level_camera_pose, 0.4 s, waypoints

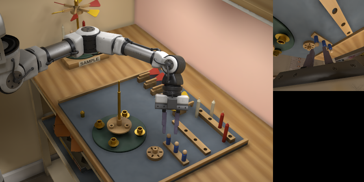R 133 884 951, -3 85 -53, 100 0 -6, 28. Base. Camera 973, 1 60 80, 100 -2 0
R533721488497585447600500494028 B500500500

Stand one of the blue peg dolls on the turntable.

R533731488
